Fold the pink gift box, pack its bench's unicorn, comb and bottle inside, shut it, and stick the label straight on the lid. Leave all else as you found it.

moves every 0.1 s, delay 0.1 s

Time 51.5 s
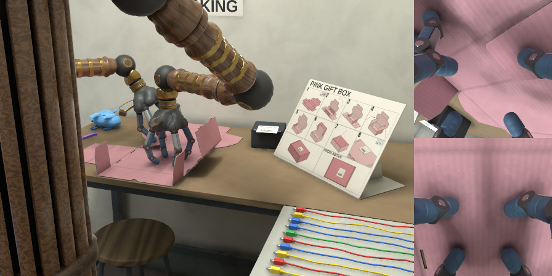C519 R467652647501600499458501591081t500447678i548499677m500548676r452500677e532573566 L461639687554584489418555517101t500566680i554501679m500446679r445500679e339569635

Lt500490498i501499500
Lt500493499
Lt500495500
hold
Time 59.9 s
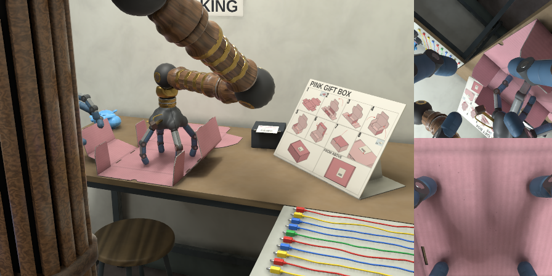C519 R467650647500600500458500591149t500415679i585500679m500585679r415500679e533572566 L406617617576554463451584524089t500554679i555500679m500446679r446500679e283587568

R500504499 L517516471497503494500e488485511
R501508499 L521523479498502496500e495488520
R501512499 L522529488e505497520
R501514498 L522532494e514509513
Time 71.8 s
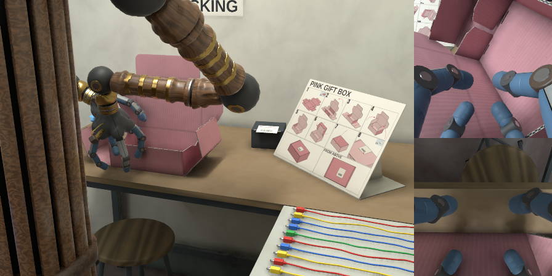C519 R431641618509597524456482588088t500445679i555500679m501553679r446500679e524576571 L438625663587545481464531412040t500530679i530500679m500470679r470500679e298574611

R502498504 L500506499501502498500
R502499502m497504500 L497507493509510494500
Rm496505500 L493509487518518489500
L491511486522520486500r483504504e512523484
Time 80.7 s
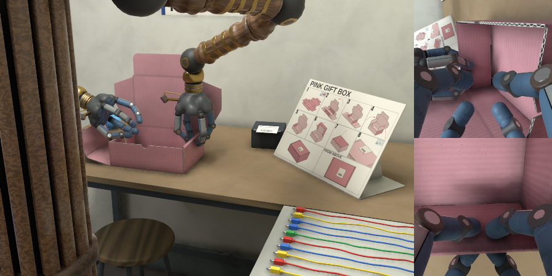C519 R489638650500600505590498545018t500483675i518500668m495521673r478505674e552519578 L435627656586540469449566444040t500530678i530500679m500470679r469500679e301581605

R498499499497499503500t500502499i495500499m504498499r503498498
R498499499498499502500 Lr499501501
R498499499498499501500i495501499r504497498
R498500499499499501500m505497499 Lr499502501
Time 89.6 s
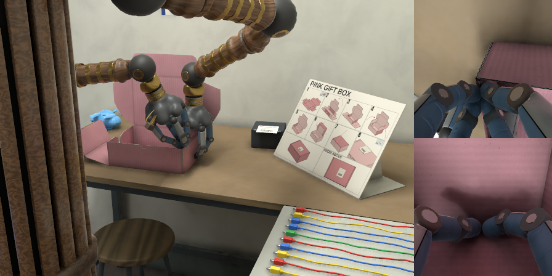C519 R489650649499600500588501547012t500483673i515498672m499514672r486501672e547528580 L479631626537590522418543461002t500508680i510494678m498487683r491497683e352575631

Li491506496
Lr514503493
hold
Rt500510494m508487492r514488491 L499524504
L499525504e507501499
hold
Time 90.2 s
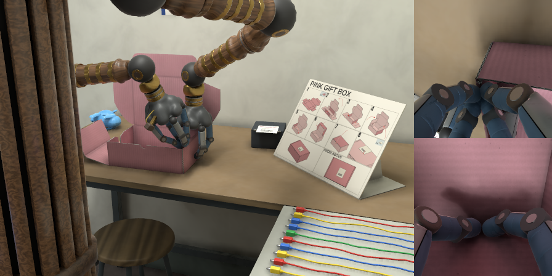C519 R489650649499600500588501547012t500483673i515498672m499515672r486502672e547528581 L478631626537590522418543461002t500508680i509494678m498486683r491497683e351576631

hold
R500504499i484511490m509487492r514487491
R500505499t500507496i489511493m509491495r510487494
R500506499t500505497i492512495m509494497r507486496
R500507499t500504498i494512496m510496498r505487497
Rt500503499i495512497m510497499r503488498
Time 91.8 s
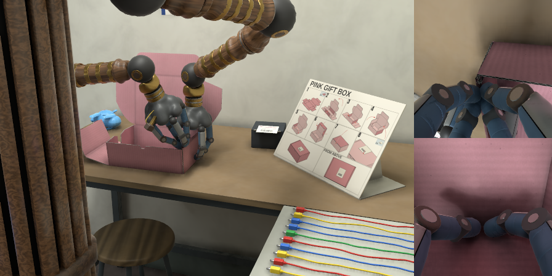C519 R488650649499600500588501547014t500482673i516499672m500517673r484500673e547528581 L478631626537590522418543462002t500508680i509494678m498486683r491497683e351575632

L499501504
Rm507498499 L499496504t500492496i489506495m502518491r516503492
Rr503494498 L496495502t500491495i487505493m502517490r517503491
Ri497508498 L494497500500501501500t500489494i485503492m502517491r519502490
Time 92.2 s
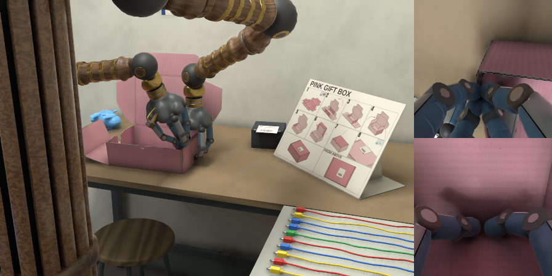C519 R488651649499600499588502547015t500482674i517499672m500517673r483499674e547528581 L479630627534591521417540461000t500509680i512497680m498490682r491498683e353574633

L495501499t500488493i483502491m501518490r520501489
Rr503496498 L497505499t500487493i482502490m501519489r522501488
L498508499t500486492i481503489m501521488r523501487
L498511500i481503488m501522487r525500486e500500500
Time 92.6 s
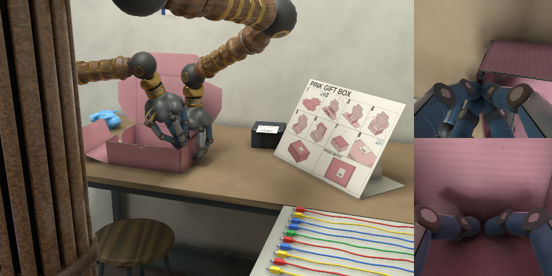C519 R488651649499600500588501547015t500481674i517500672m500517673r483498674e547528581 L477630627534592521417540461000t500509680i511497680m499490682r490500684e352574632

L498514500t500485491i480504488m501524486r527500485
L498516501i479504487m502525485r528500484
Ri496506498m506498499r503497498 L499516501t500487492i482504489m502523486r525501486
L499516501t500491495i488504494m502517491r519501491
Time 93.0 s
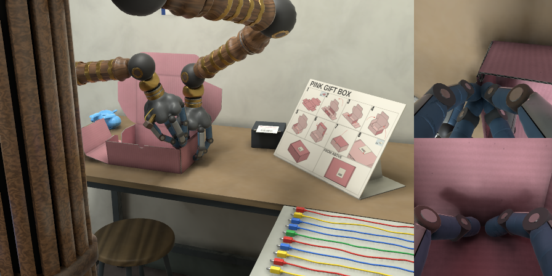C519 R488651649499600500588501547016t500481674i517500672m500517673r483499673e547528581 L477630627536591521417541462000t500508680i510496679m498489682r489499684e351574632

Lt500493496i490504495m502514492r515502492
hold
Lr514503493
Ri497505499m505498499r503498499
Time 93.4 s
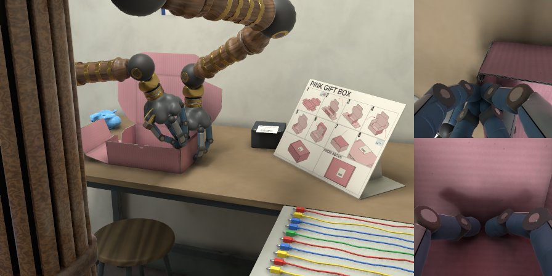C519 R488651649499600500588501547016t500481674i517500672m500517673r483499673e547528581 L477631627536591521417542462000t500508680i510495679m498489682r492497683e351574632

L499517502
L499519502
L499520502
hold
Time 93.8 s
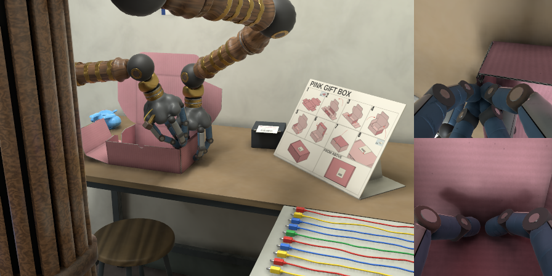C519 R488651649499600500588501547016t500481674i517500673m500517673r484500673e547528581 L477631627537591521418542462000t500508680i510495679m498488682r492497683e350574632

L500520502
hold
Ri496504498r503499499
hold
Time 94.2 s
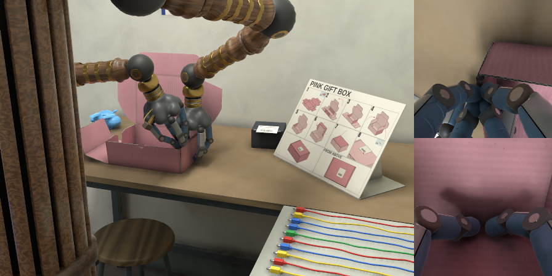C519 R488651649499600500588501547016t500481674i517500673m500517673r484500673e547528581 L477631626537590522418543462000t500508680i510494679m497488682r492497683e350574632

hold
L500522502
L500523502
L500524502
hold
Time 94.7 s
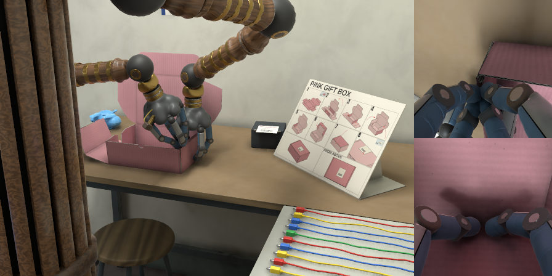C519 R488651649499600500588501547016t500481674i517500673m500517673r484500674e547528581 L477631626537590522418543462001t500508680i509494679m497488682r492497683e350575632

Li491506496
L500524503
Ri496503499m504497500r502500499
hold
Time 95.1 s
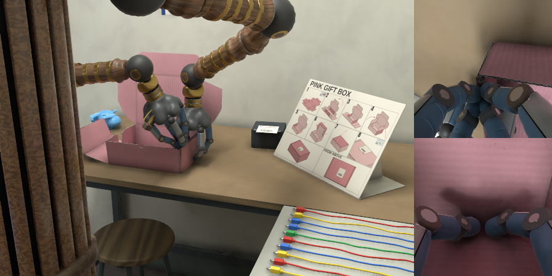C519 R488651649499600500588501547016t500481674i517500673m500518673r484500674e547529581 L477631626537590522418543463001t500508680i509494679m497488682r492497683e350575632

hold
hold
hold
hold
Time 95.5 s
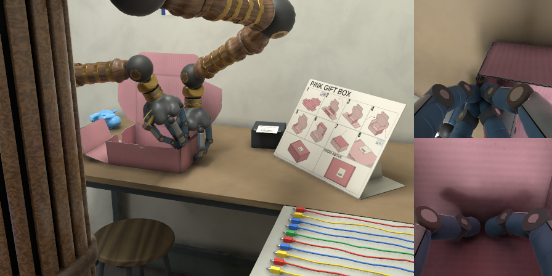C519 R488651649499600500588501547016t500482674i517500673m500518674r484501674e547529581 L477631626537590522418543463001t500508680i509494679m497488682r492497683e350575632

L500514503
L500504503
Ri496502498m504496498 L500496502m503516492
L500490501t500491495i489506494m503518491r515503492
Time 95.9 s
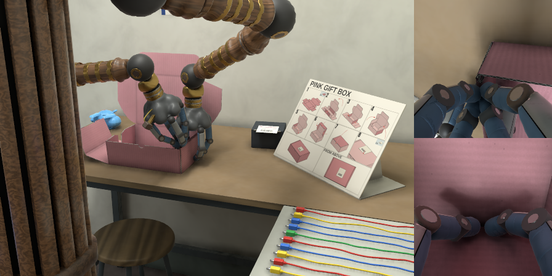C519 R488651649499600500588501547016t500482674i517500673m500517674r484501674e547529581 L477631627536591521417541462002t500509680i510494679m497487683r492497683e351575632

L499491500t500490495i486504493m502519491r516502492e505492505
Lt500491495i489503494m501516491r511502491
Rm504497498 L499499498t500490495i489502494m501517490r512502491
Lm501518489r513501489
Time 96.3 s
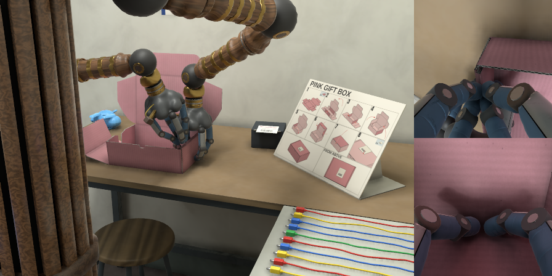C519 R488651649499600499588501547016t500481674i517499673m500517674r484501674e547528581 L477628628534592521417540461003t500510681i510498680m499487683r492499683e352572634

Ri497503498 L499500499t500488493i486502492m501520488r516501488
Lt500487493i485502491m501521488r518501489
Lt500487492i484502490m501522487r519501488
Lt500490494i488502493m501518490r515502491
Lt500495497i495501497m502510494r508502495
Lr508503495
Rt501502499 L498501500i495501497
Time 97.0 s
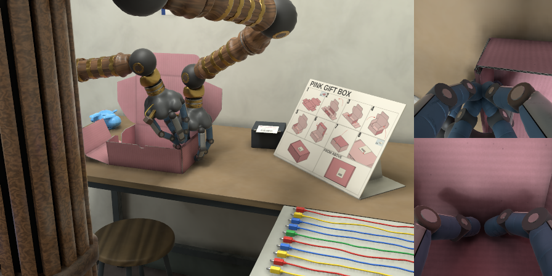C519 R488651649499600499588501547016t500482674i517499673m500517674r484501674e547528581 L477628627534592521417539461003t500510680i510498679m499487682r490499681e352572634

Rt501502499 L497503500r508502495
R500503498t501502499 L498506500t500495497
Rt501502499 L499510499i495502497
R501504498t501502499i497503499 L499511499
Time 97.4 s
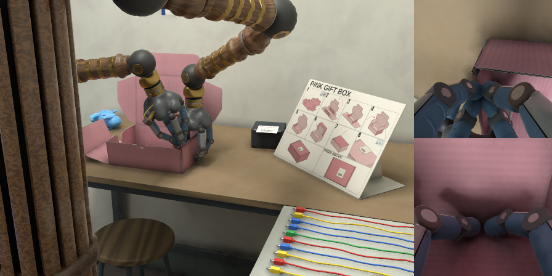C519 R488652649499600499588501547016t500482673i517499672m500517674r484501673e547528581 L476629627534592521417539461003t500510680i510498679m500487682r489499681e351573633

Rt501502499 L499511499t500495497m501510495r507501496
Rr501498500 L500511500
Rt501502499m503496498 Li497503498
Rt501501499 Lr510501497
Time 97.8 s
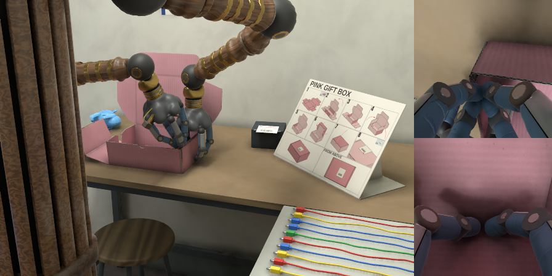C519 R488652649499600500588501547016t500482673i517500673m500517674r484502673e547529581 L476631627535591521417541462004t500510680i509498678m499487682r489499681e350574632

Rt501501499 Lt500496497
Rt501501499 L500509500i497503498r513502495
R499500498t500501500i499501500m501499500r501499500 L499494500t500502499i504503500m500502498r501502499
R497496498499500501500t500500501i501500500m500501500r499500500 L497476500499499502500t500517501i520503502m500484500r482501501e506488510
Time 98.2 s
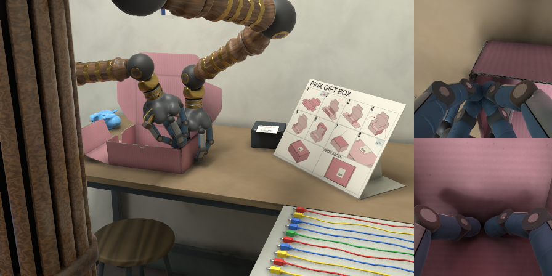C519 R488652649499600500588501547016t500482673i517499673m500517673r484501674e547529581 L476631627535591521417541462004t500511679i510498678m500487682r490499682e350574632

R496496498t500499500r499500500 L488465506495497502500t500531500i536502503m499470498r468500498
Rt500498500i502500500m501502500r498500500 L474469512490494503500t500528499i529501500m499470498r470500499
Rt500497500i503500500m501502500r498500500 L464480517486492504500t500518498i518500499r478500497
R499498499t500495500i506501500m501506500r494500500 L459490521484490504500t500506499m499490500
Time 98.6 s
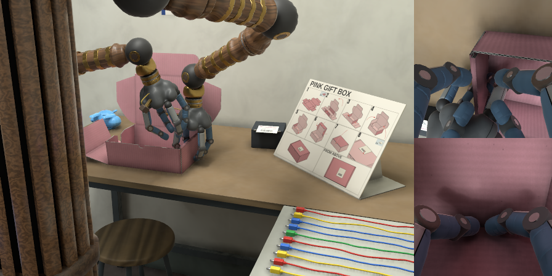C519 R488651649498600499588503547019t500480674i518499673m499519674r482502674e547528580 L471620630532594516418535455053t500538680i538501680m501466679r467500680e347570635

R499499499t500484503i516501504m501517503r484499503 L458496523484489503500t500501500i502499500m499494500e467500494
Rt500485504i516501505m501518504r483499504 L459498523484488503500m500499500e468500493
Rt500488504i513500505r486499504 L459498524486486502500r500500501e470503490
R500499499t500495502i508500502r492499502 L460498524487484501500t500499500i499500500m500501500r501500500e470506487
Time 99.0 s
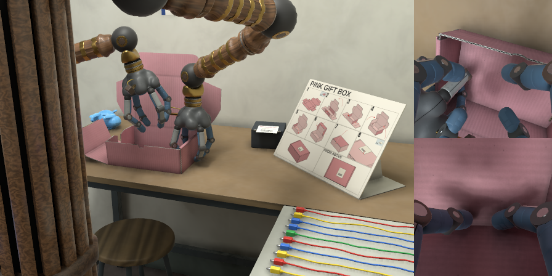C519 R487651649498600499588503547046t500466676i531500676m500533676r469501676e547528580 L453617639527596498426519436069t500544679i544501679m500455679r456500679e333570632

R500487499t500497501i504500501m500503501r495499501 L461498525489483500500m500501500e471507485
R500472499i503500501 L461498526490482499500t500499500m500502500e473507484
R500464499 L461498526491480499500e474507482
R500463499 L462499526492480499500e477506483
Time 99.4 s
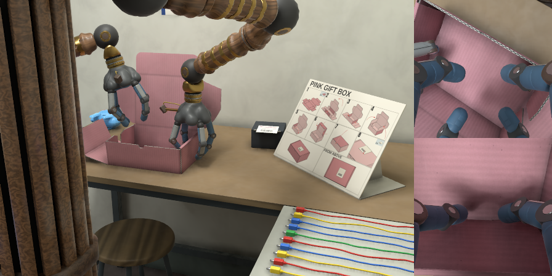C519 R488645649498600499588502547058t500461679i539500678m500539678r461500679e549524580 L436616649530595488445507417067t500543679i543500679m500457679r457500679e319574625

R500464500 L463499526492480499500
R500465500500499500500t500501500i498500500m500500501r501500500 L463499526492480499500
R496474499502488501500t500507500i492500500m500494501r507500500e505485496 L462499526491480499500
R491487499506475503500t500511500i487500500m500489500r512500500e505493495 L462499526491481499500
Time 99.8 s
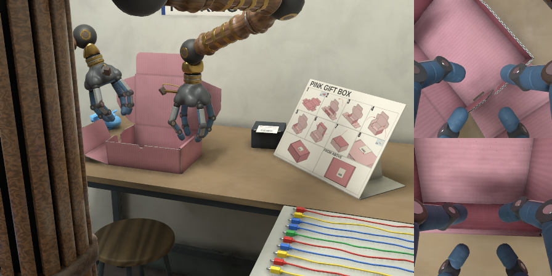C519 R487629649498600499588502547059t500461679i539500679m500540679r461500679e552515578 L419616661536592486473496404065t500543679i543500679m500458679r457500679e309577616

R488493499508468504500t500511500i487500500m500487500r512500500e506499493 L462501525491481499500
R488494498508467504500t500512500i487500499m500487499r512500500e506500493 L462502525491482498500
R488494498508467504500t500512500i487500499m500487500r512500500e506500493 L461503524490483497500
R488494498508466504500t500511500i494500500m500489500r511500500e507503491 L461505523489483497500
